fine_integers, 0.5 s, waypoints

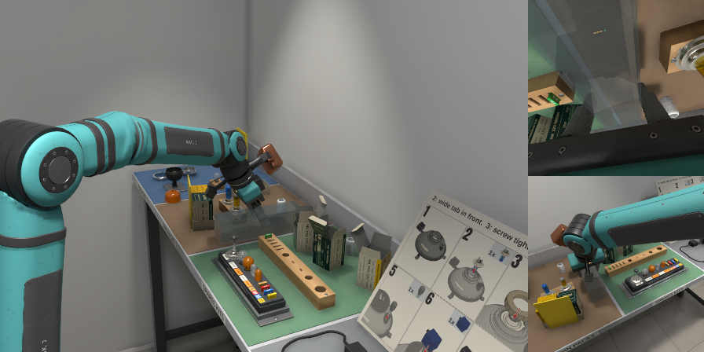R 590 484 45, 41 6 -91, -14 99 0, 58. Camera 287 -698 636, 24 90 -36, 97 -25 2
59019,48355,4482,-1941,27038,466,5810

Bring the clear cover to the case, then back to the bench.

59062,48368,5906,-1943,27048,456,5210
